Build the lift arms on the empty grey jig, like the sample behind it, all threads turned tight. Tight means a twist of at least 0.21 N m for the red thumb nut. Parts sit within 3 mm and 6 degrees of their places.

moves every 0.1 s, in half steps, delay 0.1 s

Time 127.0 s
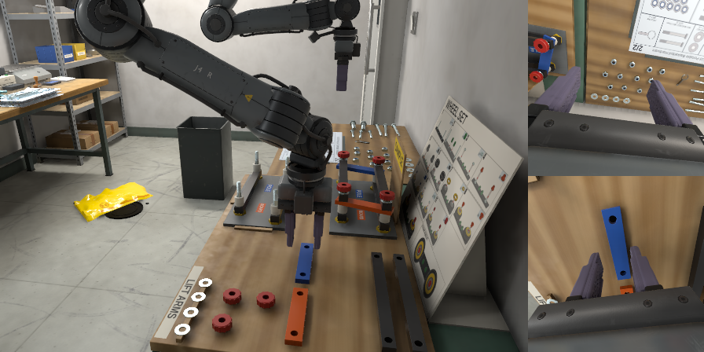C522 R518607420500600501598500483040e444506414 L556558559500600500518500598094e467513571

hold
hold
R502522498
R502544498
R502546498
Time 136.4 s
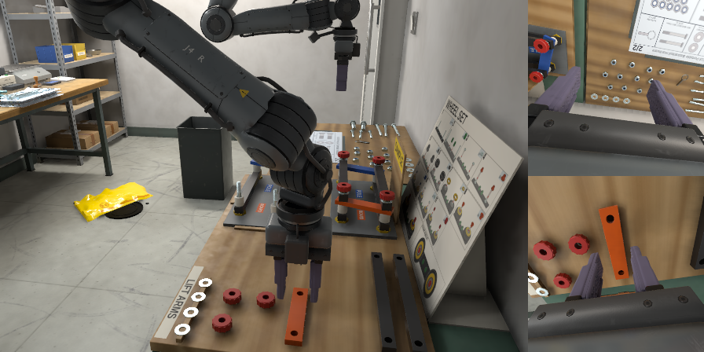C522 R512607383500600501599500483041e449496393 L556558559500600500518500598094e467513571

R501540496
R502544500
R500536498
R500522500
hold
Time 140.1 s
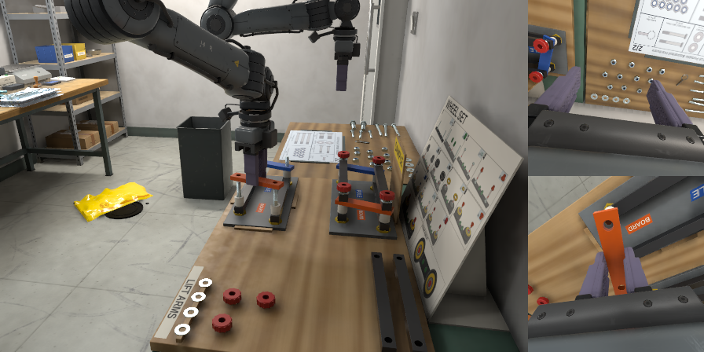C522 R495593465500600500547500588025e450499397 L556558559500600500518500598094e467513571

hold
R502502500
R502504500
R500508500
R500512500
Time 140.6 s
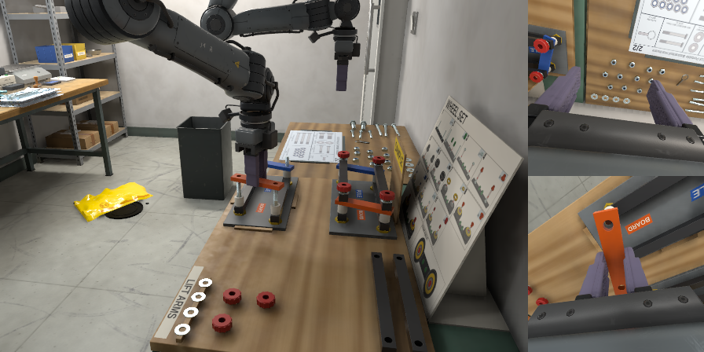C522 R495594465500600500547500588025e450499398 L556558559500600500518500598094e467513571

R500516500
R500520500
R500528500
R500536500
R500532500
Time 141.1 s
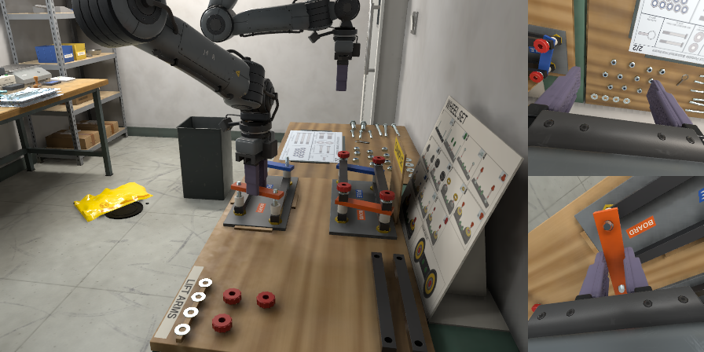C522 R495600465500600500547500588025e452501398 L556558559500600500518500598094e467513571

R500522498500500498513
R500510500
R500504498
R500502500
hold
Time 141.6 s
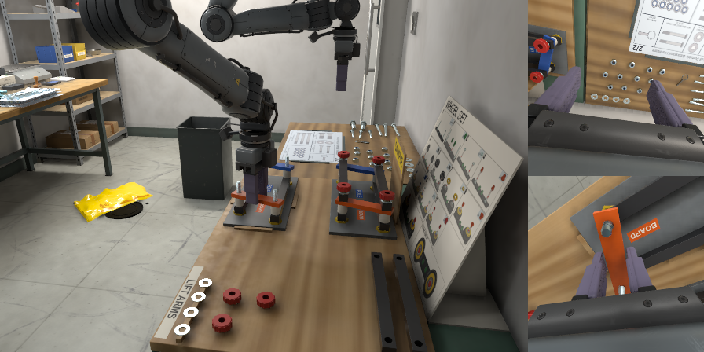C522 R495604464501600500547500588038e454502399 L556558559500600500518500598094e467513571

hold
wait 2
R503474496500502500500
R510450490500506500493
R530448473500518500500
R549460456500530502500e466500516
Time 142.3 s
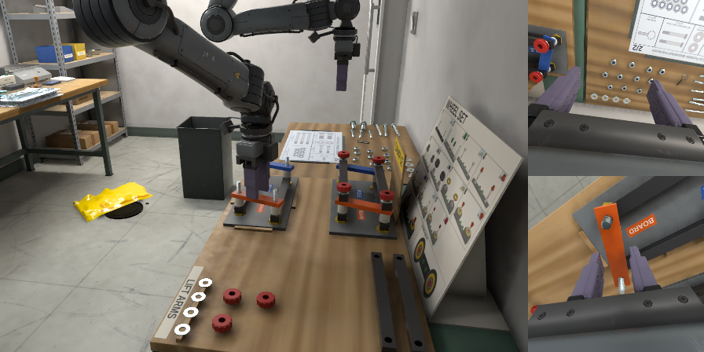C522 R496599464501600500549499587038e452500398 L556558559500600500518500598094e467513571

R559478448500536502500e472510529
R559494444500538500500
R558504444498538500500
R559510444498538500500
R561514446500538500500
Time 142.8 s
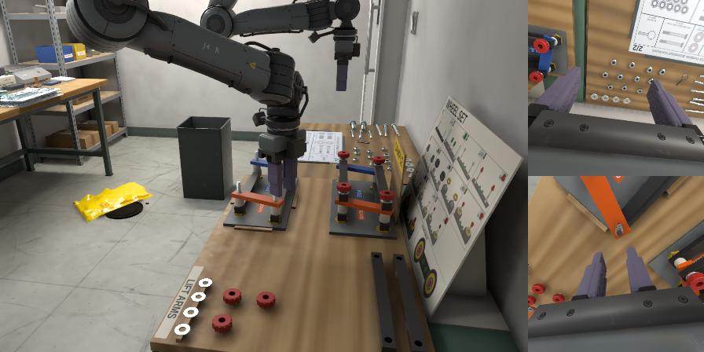C522 R510593450500600500574500567031e445503405 L556558559500600500518500598094e467513571

R559514444500538500500
R559512444500538500500e531522528
R561512445500538500500
R561514445500538500500
R559514446498538500500
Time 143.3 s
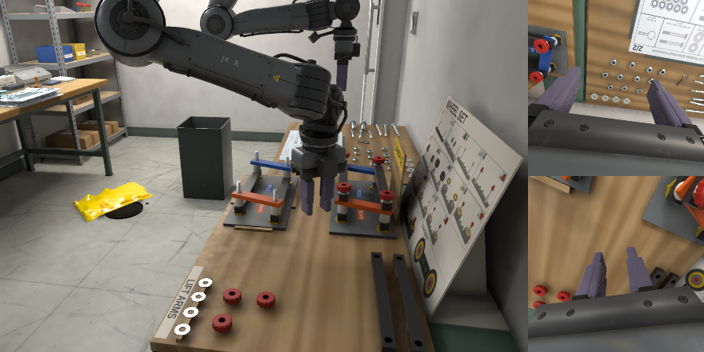C522 R527597434500600500593500536031e452509415 L556558559500600500518500598094e467513571

R559514446498538500500
R561514445500536500500
R561512445500536500500
R559512446498536500500e555504498
R547510456498530500500e548500493
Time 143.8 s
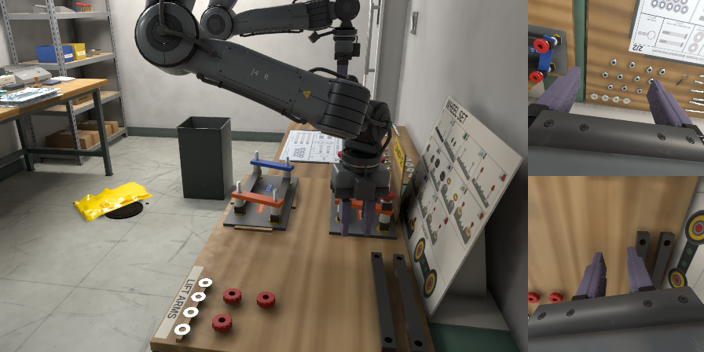C522 R544601419500600500600500501031e466513420 L556558559500600500518500598094e467513571

R535508466500524500500
R520504481
hold
hold
hold
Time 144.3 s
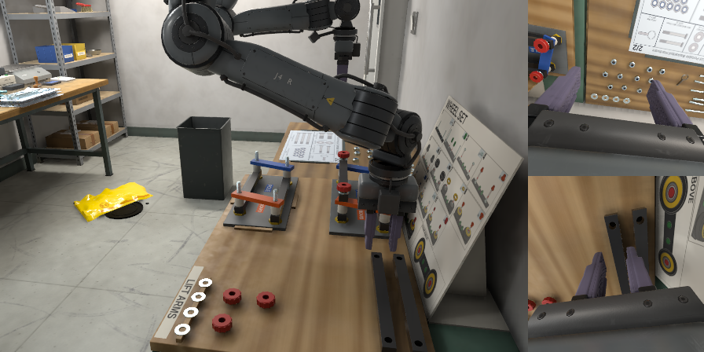C522 R552603412500600500599500483031e474513419 L556558559500600500518500598094e467513571

R497506483498500500497
R495512462
R491518439
R489524429500500498500
R490536435
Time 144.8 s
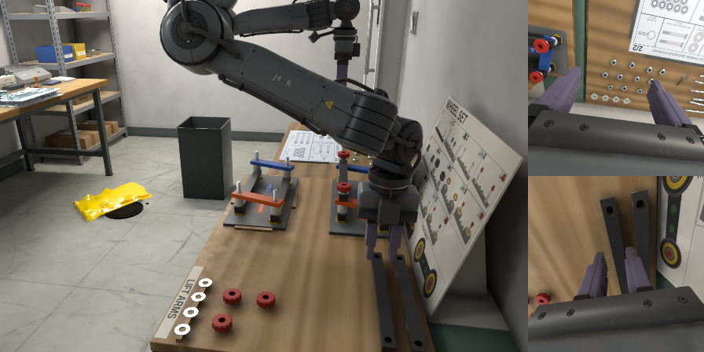C522 R551606404500600499599500483028e475512415 L556558559500600500518500598094e467513571

R492546448
R495544471
R498532487
R500518498
hold
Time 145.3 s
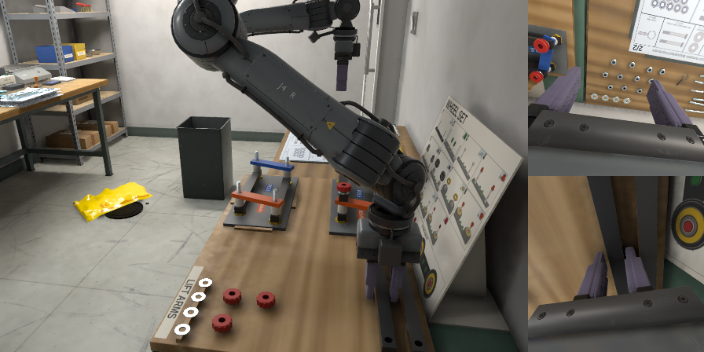C522 R549616393500600500599500483028e481509411 L556558559500600500518500598094e467513571

hold
R500500500500500500482
hold
hold
hold
hold
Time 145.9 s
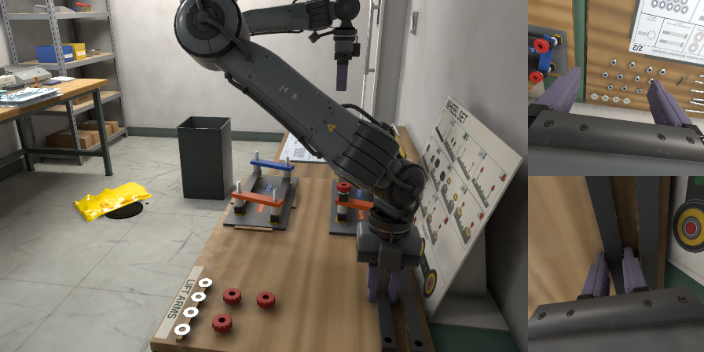C522 R549617393500600500599500483020e481509411 L556558559500600500518500598094e467513571

hold
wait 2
R500476502
R497448504e471500494
R494424509e460502498
R488410520e457508514
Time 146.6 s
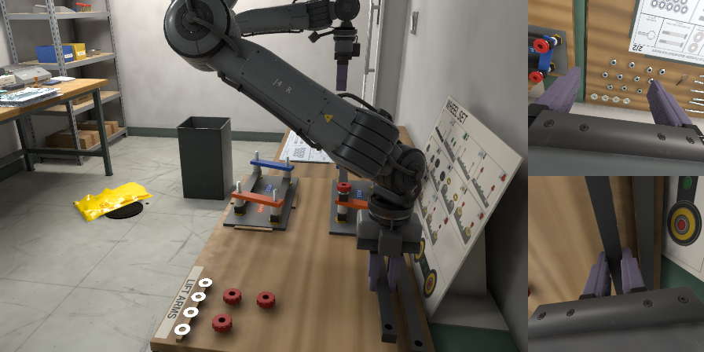C522 R548607394501600499599499483019e475510411 L556558559500600500518500598094e467513571

R478414543e453516534
R466428561e453520552
R455452577e450518560
R451472586e444514571
R448490592e436508567
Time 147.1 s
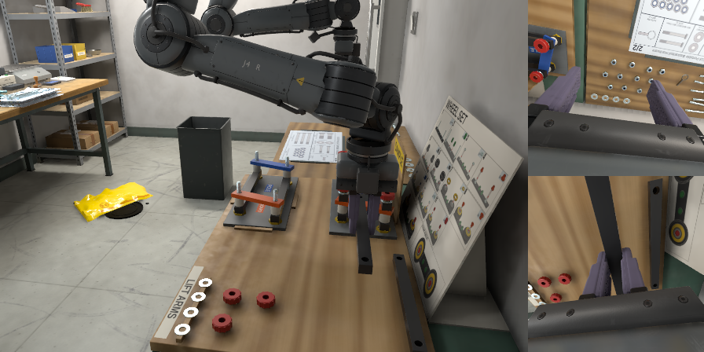C522 R538590411501600499599499483019e461514424 L556558558500600500518500598094e467513571

R447500596
R448502594
R448502592
R448504592
R448504592
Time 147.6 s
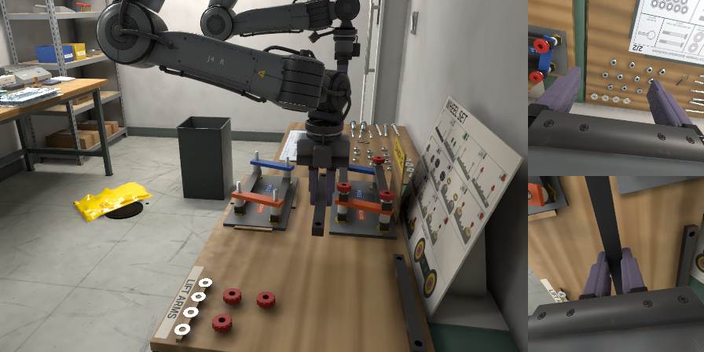C522 R525590434500600499599500483019e446512430 L556558559500600500518500598094e467513571

R448504590e460476466
R448504592e473478458
R448502594e487482459
R448502592e504488456
R448504592e520494461
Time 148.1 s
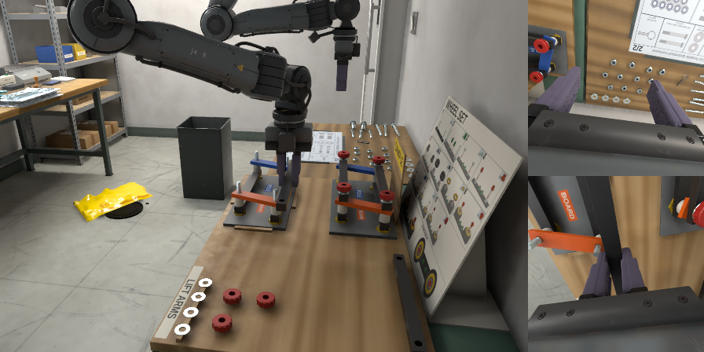C522 R511591459500600499599500483019e437506420 L556558559500600500518500598094e467513571

R448502592e532502469
R445502595e542510484
R446502593e549516497
R448502590500500500500e551520510
R452502582e544522525
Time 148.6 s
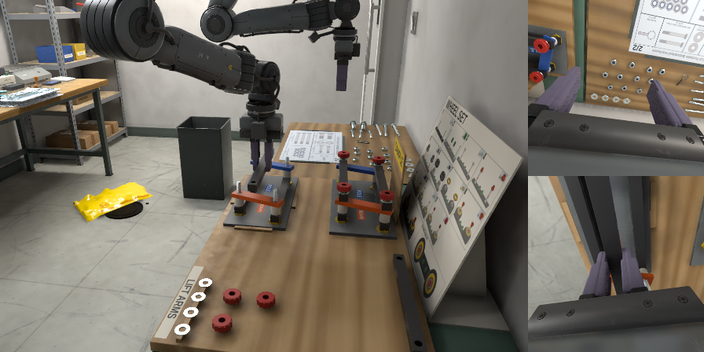C522 R497592484501600499599499483019e448507413 L556558559500600500518500598094e467513571

R461502564
R473500546
R488500522
hold
hold
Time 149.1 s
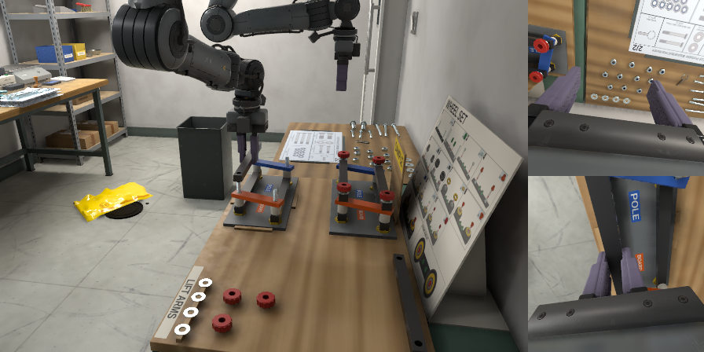C522 R489593497501600499599499483019e456511418 L556558559500600500518500598094e467513571

R500498500
hold
R500500500
R500502500
R500506500
R500510500
R498516500
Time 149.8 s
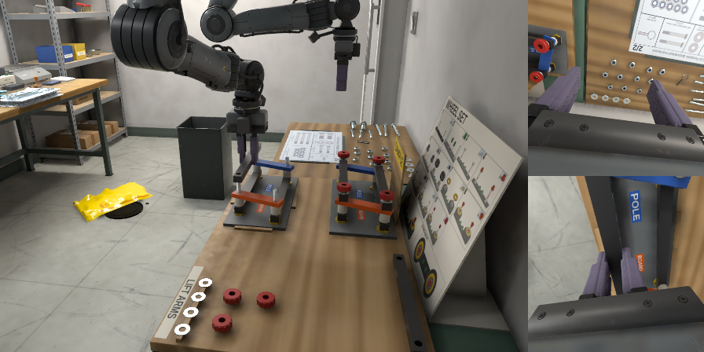C522 R489594497501600499599499483019e456511419 L556558559500600500518500598094e467513571

R498522502
R500528500
R502530500500502500513
R500520500
hold
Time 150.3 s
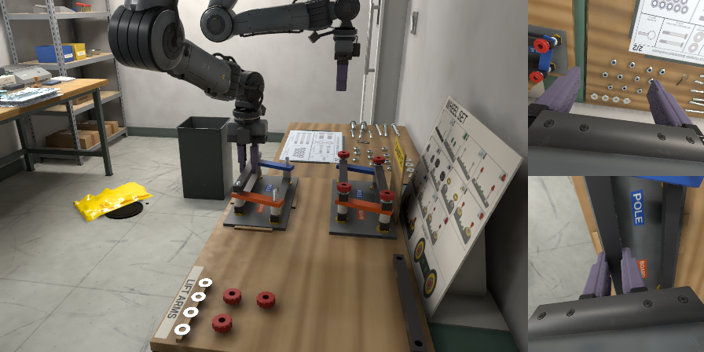C522 R489601497501600499598499483019e454512422 L556558559500600500518500598094e467513571

hold
hold
hold
hold
hold
R507478493
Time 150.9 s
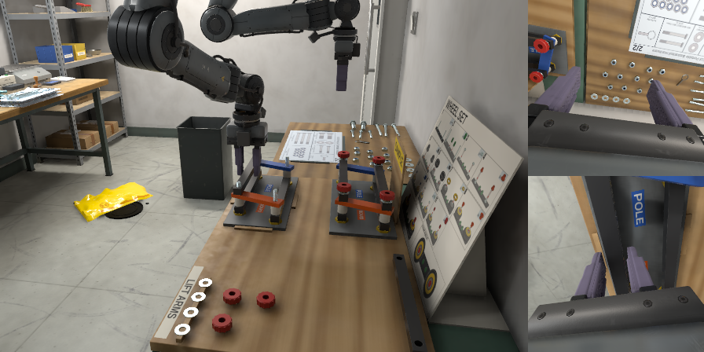C522 R489601497501600499598499482032e453512422 L556558559500600500518500598094e467513571

R518458481
R537460454
R556470431
R568480421
R571488418
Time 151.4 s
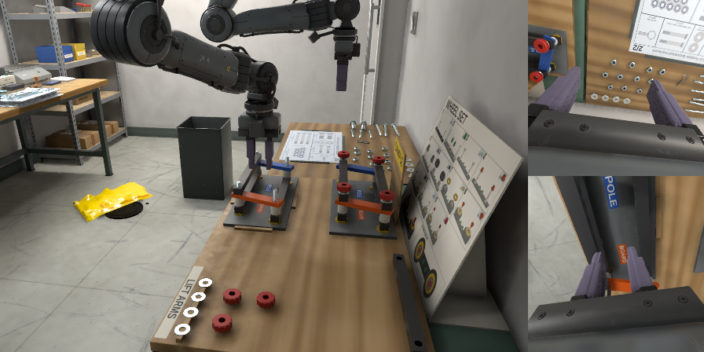C522 R499593486500600499598499482032e449509417 L556558559500600500518500598094e467513571

R571492418e456494528
R571494414e468500541
R572496412e482506554
R571498414500500500500e499512559
R571502414e518518556
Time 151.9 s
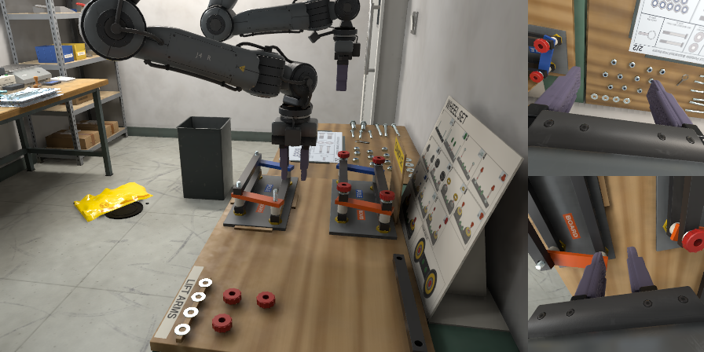C522 R518591463500600500598500482032e438508427 L556558559500600500518500598094e467513571

R573504414e533522549
R571508416
R569512415
R569516415
R571520416
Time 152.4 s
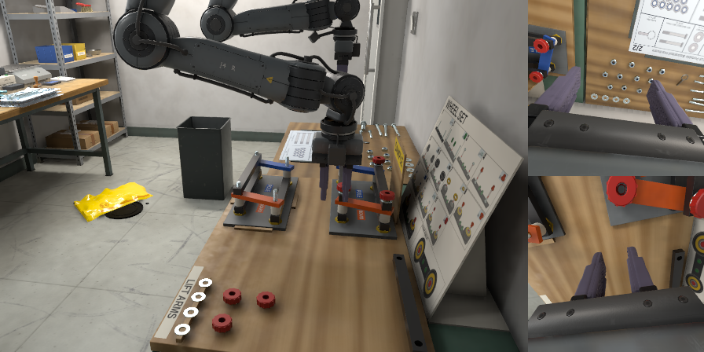C522 R537593440500600500598500482032e449514441 L556558559500600500518500598094e467513571

R571524418
R568526419
R564526421
R561524424
R550518440e562492461
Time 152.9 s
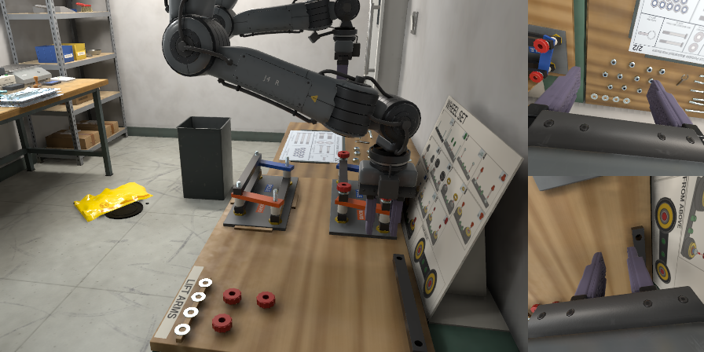C522 R555600417500600500598500482032e471517436 L556558559500600500518500598094e467513571

R534512460e545490468
R514508480
hold
R500500500
hold
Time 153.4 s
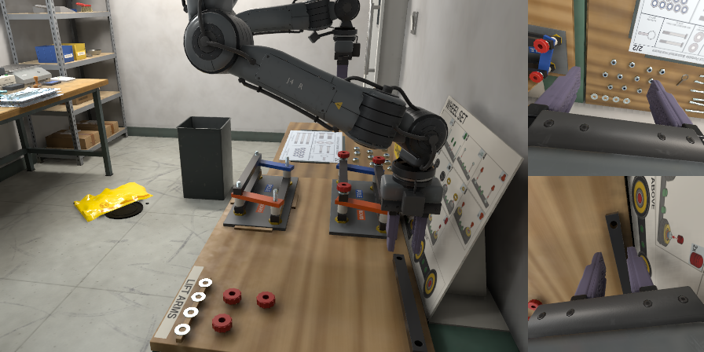C522 R562603410500600500598500482032e481515430 L556558559500600500518500598094e467513571

hold
hold
R497506483
R495512462
R491518441
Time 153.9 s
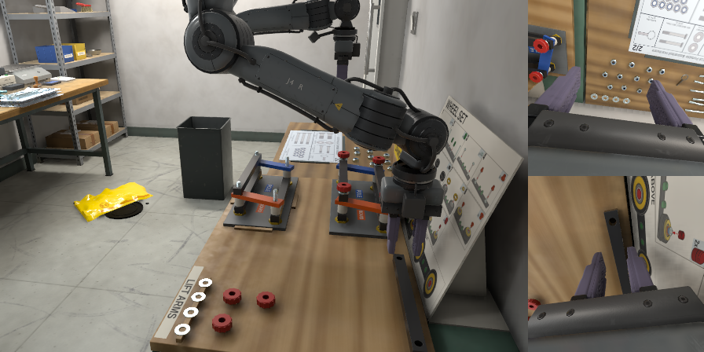C522 R561604406500600500598500482032e482515428 L556558559500600500518500598094e467513571

R491526431
R492538433
R493546450500498500500
R495544471
R498532489
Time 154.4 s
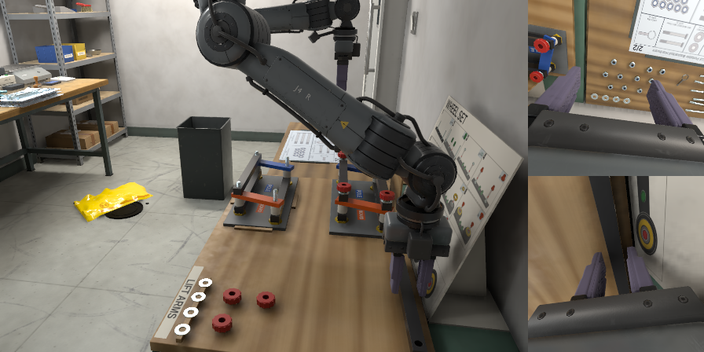C522 R559613392500600500599500483032e488512421 L556558558500600500518500598094e467513571

R500516498
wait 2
R500500500500500500478
hold
R502502500
hold
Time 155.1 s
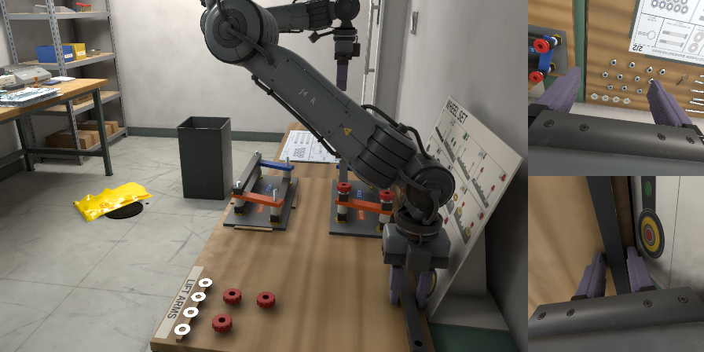C522 R559617391500600500599500483032e491511420 L556558559500600500518500598094e467513571

hold
hold
hold
hold
R500476502
R499450504
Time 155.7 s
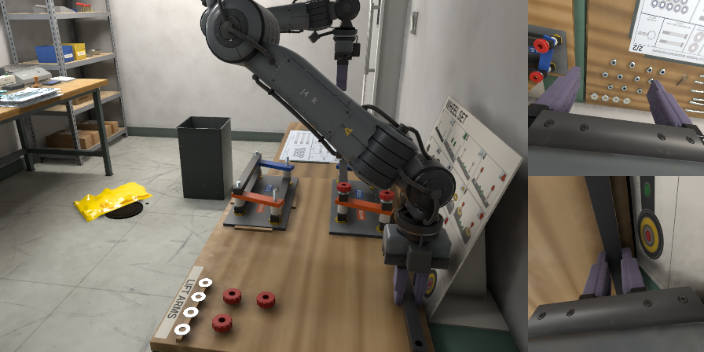C522 R559616391500600500599500483019e492510420 L556558559500600500518500598094e467513571

R494426509
R488410520
R478412541
R468428559
R459452576e444512559
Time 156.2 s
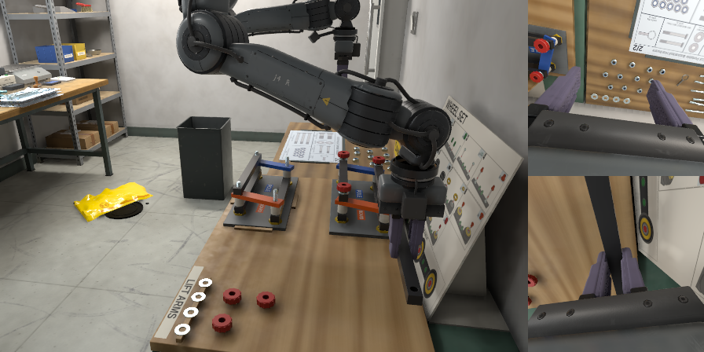C522 R555593400501600500599499483019e476516432 L556558559500600500518500598094e467513571

R455472587
R452488593
R451500595
R452504593
R454504591
